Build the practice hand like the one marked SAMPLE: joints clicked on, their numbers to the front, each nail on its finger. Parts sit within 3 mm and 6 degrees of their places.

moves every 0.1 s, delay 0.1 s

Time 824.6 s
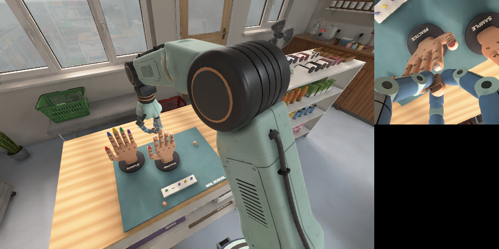C543 R465611364501600500421501561012t500488646i513507646m486508646e516525298

R499511500501500499500
R499513500501500499500
R500512500501500499500
R500511500
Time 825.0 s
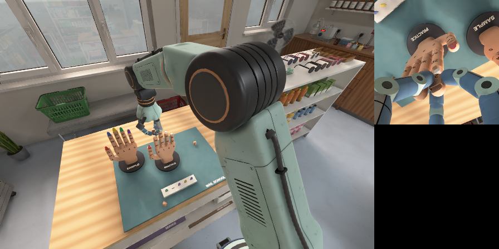C543 R465615364502600501421502561012t500488646i513507646m486508646e515526298

R500510500
R500509500
R500508500
hold
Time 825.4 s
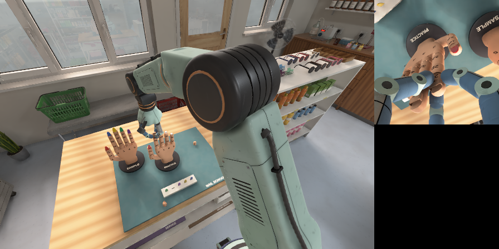C543 R465619364503600501421502561012t500488646i513507646m486508646e514526299

hold
R500506501t500514492i480491488m520489488
R500508501t500523485i470485477m530483477
R500510500t500528480i465482469m535480469
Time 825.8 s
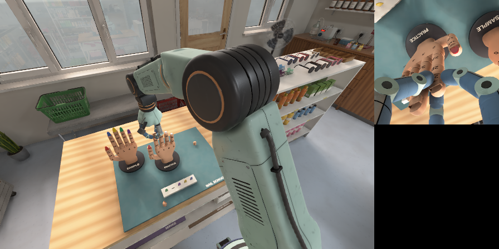C543 R465619364503600501421501561012t500488646i512507646m487508646e514527300

R500513501
R500514501t500528480i466481470
R500514501
hold
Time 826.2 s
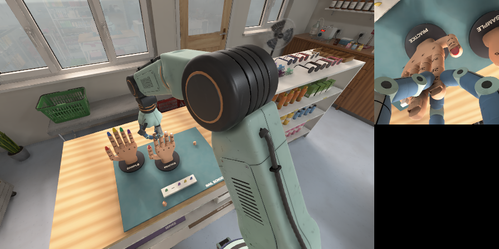C543 R465620364502600502421501561011t500489645i512506644m487508645e514527300

hold
R499508501
R500503501
R500500501
R500498501
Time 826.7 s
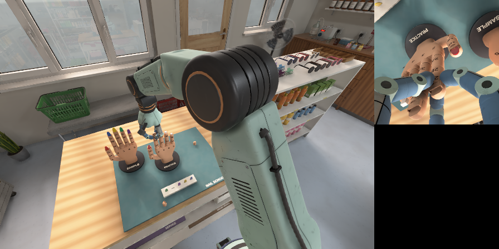C543 R465620364503600501421501561011t500489645i512506644m487508645e514527299

R500498501
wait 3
R500498501
hold
hold
R500499501t500522486i472485479m528484479
R500498501t500508496i489494494m511494494
R500489501t500499500i501500500m499500500
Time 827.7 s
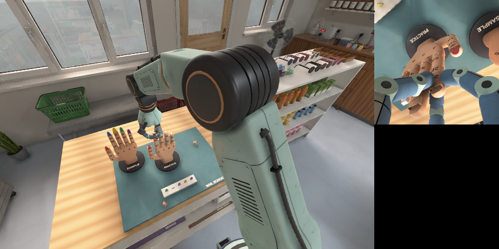C543 R465620364503600501421502561011t500488645i513506645m487508645e514527299

R501479503t500497500i502501500m498501500
R504469508500502500500t500496499i503502499m497503499
R509468515500506500500t500487500i510507500m490506501
R516476524500513500500t500488501i509507501m491505501
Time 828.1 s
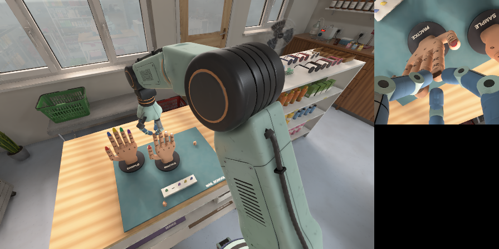C543 R466610366503600501422502563019t500484645i516507645m484509645e516526299

R523487530500520500500t500491501
R529500534501529500500
R535510535501537501500
R537518532501540501500
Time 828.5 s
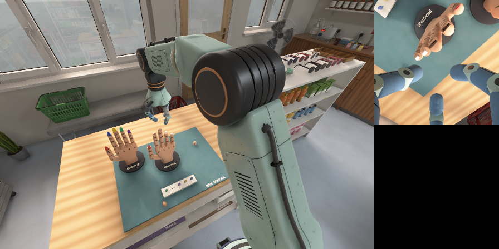C543 R477606379503600501450501586039t500472646i524514646m476514646e519529305

R538524528501542500500
R538530524501542500500
R537535520500541501500
R535538516500542501500
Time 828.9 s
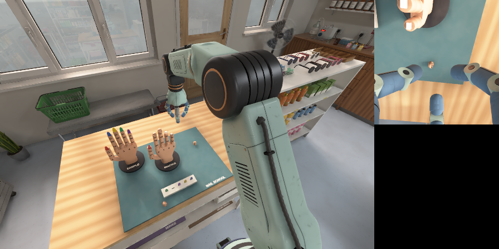C543 R494617391502600500509500600039t500472646i524514646m476514646e524533313

R532542512500542500500
R527545509501541500500
R524549507501541500500
R519550504500535500500
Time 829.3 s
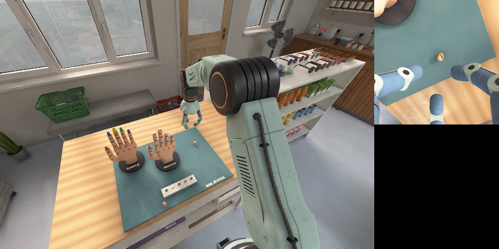C543 R507636396500600500566500575039t500472646i524514646m476514646e527538320

R514549502500526500500
R508544501501515500500
R504537500501506500500
R502525500
